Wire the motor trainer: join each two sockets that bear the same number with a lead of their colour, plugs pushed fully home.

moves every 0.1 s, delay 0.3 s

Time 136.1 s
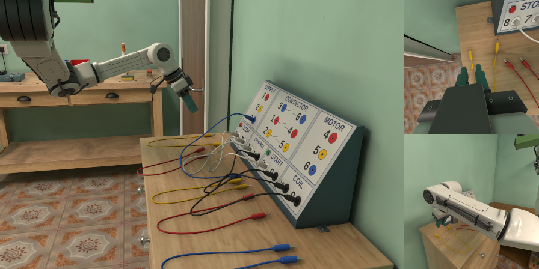C520 R495590557548587513526500403020e390556525

R503509501
R507520503500500499500e505506497
R513529504
R516533506
R519536505
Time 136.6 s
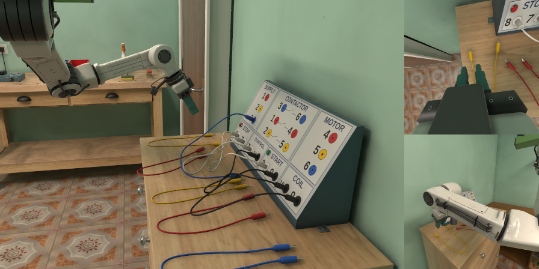C520 R496592558548587513526500403020e391557525

R518535505501499500500
R514526504
R509516503
R505509502
R503505501
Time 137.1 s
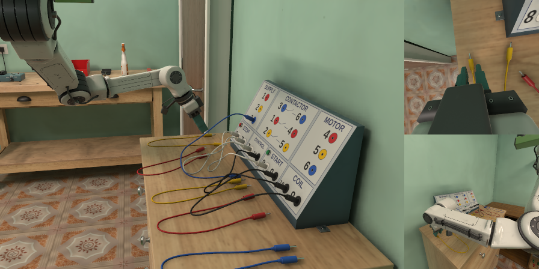C520 R505611560548587513527500404020e399562522

R502502500
hold
hold
R500499500500500499480
hold
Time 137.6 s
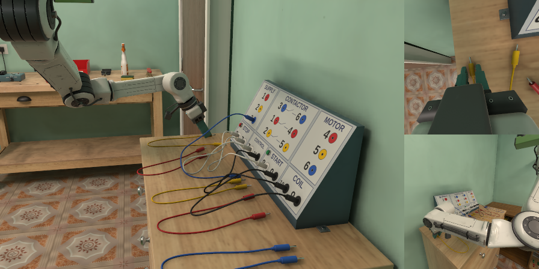C520 R507614561548587514527500404020e402563521

R500500499500500500500
hold
hold
hold
hold
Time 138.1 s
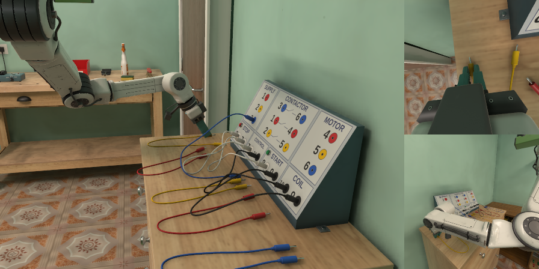C520 R507614561549586514527500404012e402564521

hold
R500488499e499492506
R501474498499501502500
R501459497499501504500
R502450494498501506500
R502445494498501507500
R502445494498501508500e516461521
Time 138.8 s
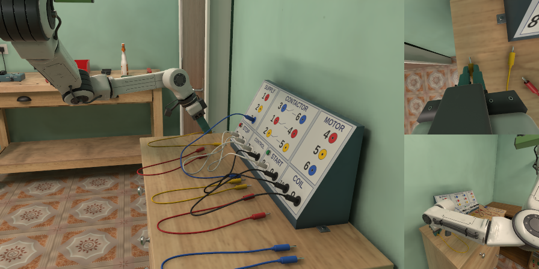C520 R507609561548587513526500404011e402561523

R503445493498501509500e519458520
R504446491498501510500e523459516
R510450484498501510500e529460512
R516456477497501510500
R523469467497501510500
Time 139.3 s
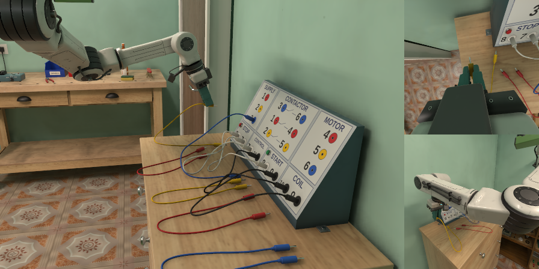C520 R509578557534594509525500403011e411538535

R528481460498501509500
R531492457499501509500
R532498456498501508500e547488486
R533502456498501508500e545489483
R531505458499501507500e544493480
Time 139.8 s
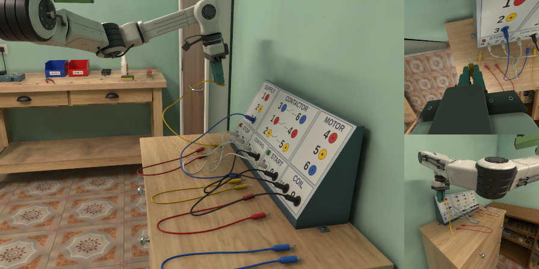C520 R520560541517598504523500403011e434524535

R524517467499501505500e532503482
R517528479499500503500
R512526491
R509516498
R506507501
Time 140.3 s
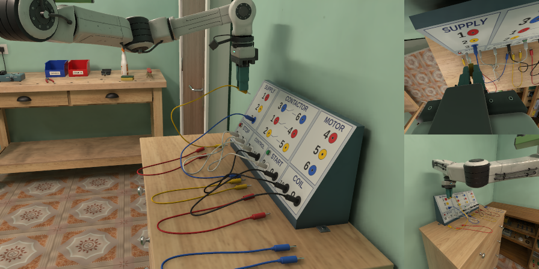C520 R535564522505600501521500402011e452522527

R505503501
R504502501
hold
hold
hold
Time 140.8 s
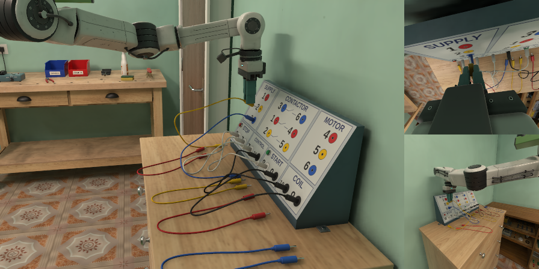C520 R540572520504600500521500402011e457525524

hold
hold
hold
R502501500
R505503500
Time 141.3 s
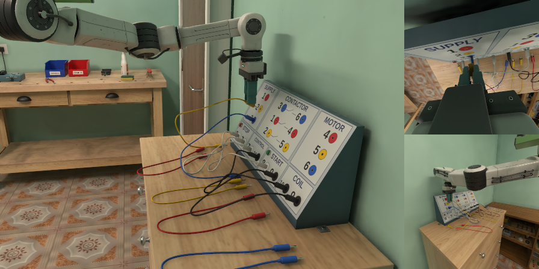C520 R541572520504600501521500402011e457525524

R509505501
R511506503
R514507503501500499500
R515508503
R511505502
R508504501
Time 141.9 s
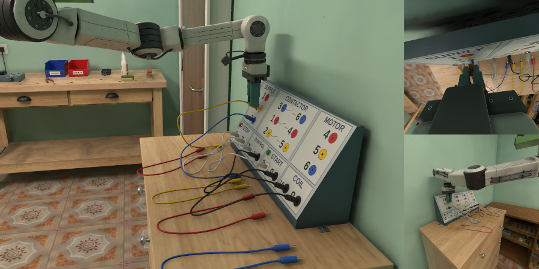C520 R544574521503600500522500402011e460525521

hold
hold
R504502501
R500500500500500496513
R500500500500500497500
hold
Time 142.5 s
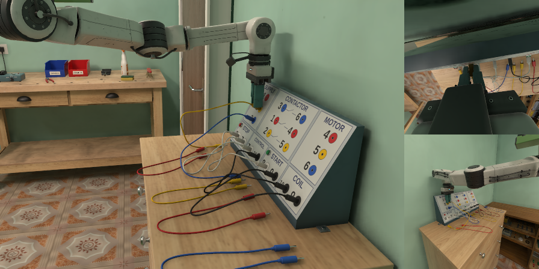C520 R546575521501600500522500402011e463524519

hold
hold
hold
hold
hold
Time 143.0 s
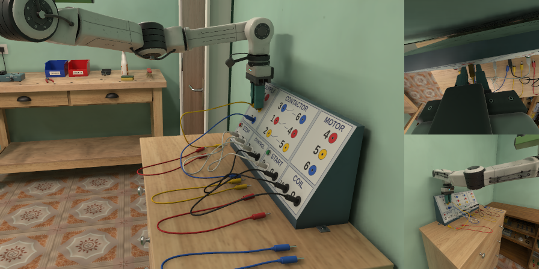C520 R546576521504600501522500402024e462525520

hold
hold
R499489499
R497477499
R489468500501500498500e486485513
R478468500501500495496e474491521
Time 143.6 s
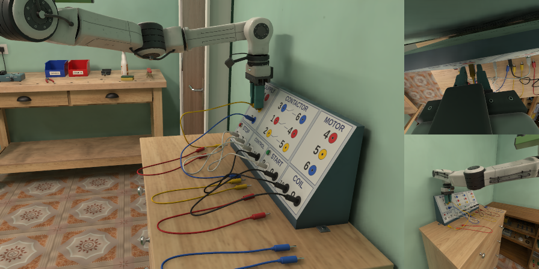C520 R546575521504600501522500402024e462525520

R465481502501499493500
R456499502501498492500
R452508502502498490500
R452509501502498489500
R452508502502498489500e438526511
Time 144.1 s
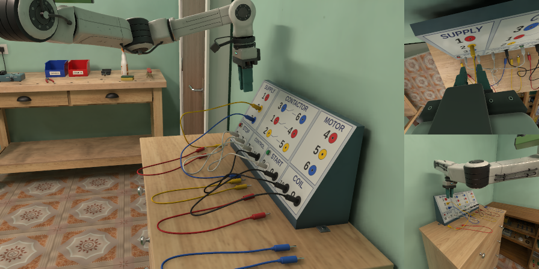C520 R532563521514599504523500403024e444525531

R453508502503498489500e437524506
R452509502503498489500e436526499
R452509501502498489500e436528492
R453508502502498490500e436527487
R455509502502498492500e440525482
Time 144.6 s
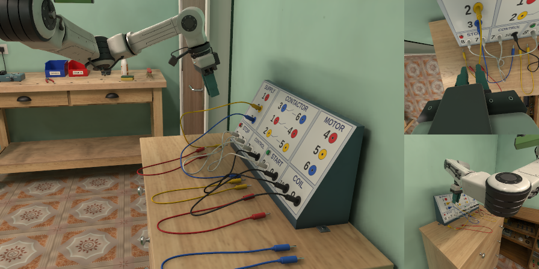C520 R507567522535593510527501404020e410540535

R467515503502499494500
R482520505501499496500
R496518505
R504512503
R506506501
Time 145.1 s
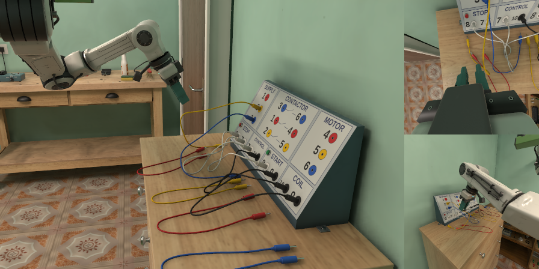C520 R488573523547587515530500404020e385551527

R504503501
hold
hold
hold
R510508503
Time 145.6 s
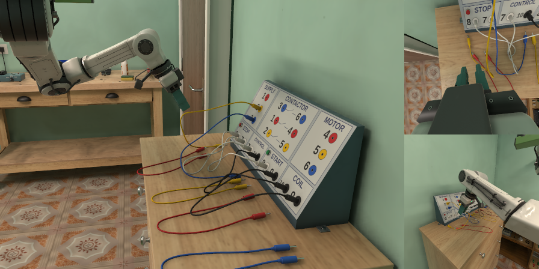C520 R489578525547587515530500405020e383555524

R521517508
R531525511
R535531513
R536537512e526509498
R533541511501500499500e524510495
R529544509e522513492
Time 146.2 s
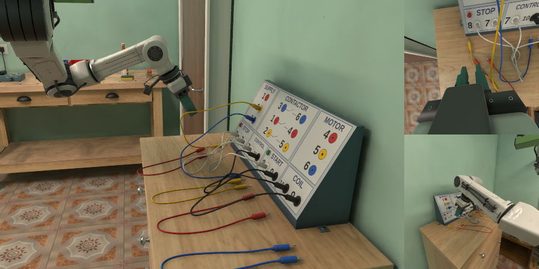C520 R497585528547587515530500405020e390557524

R526545508e521514491
R519535506e516510493
R512522503
R507512502
R504507501
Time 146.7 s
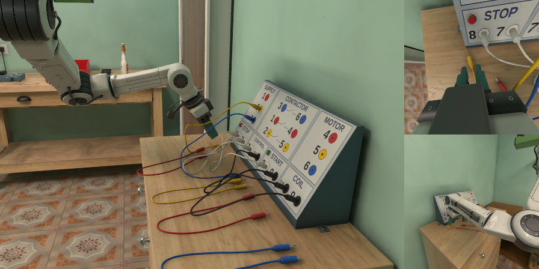C520 R514607534547587515530500405020e403563522

R502503501
hold
hold
R499499500500500500480
hold
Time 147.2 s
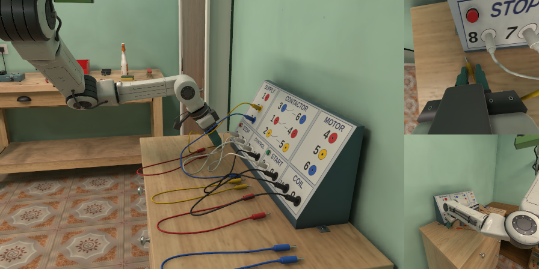C520 R518614535548586515530500405020e407565520

hold
hold
hold
hold
hold
hold
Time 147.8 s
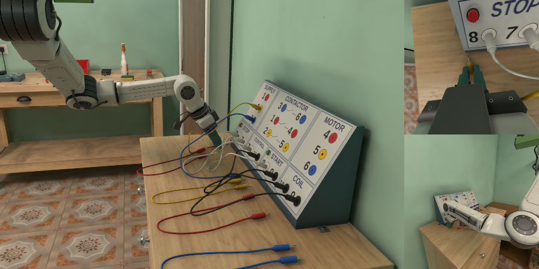C520 R518614535548586515530500405012e407565520

R496490498
R492479496499500501500
R492465496499501503500
R494455496499501505500
R495450496498501507500e511469521
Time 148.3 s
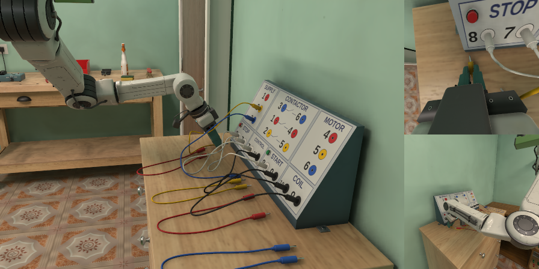C520 R516610534547587515530500405012e405564521

R496449495498501507500e514465521
R497450494498502508500
R498451492497502508500
R504455485497502508500
R511462476498502509500
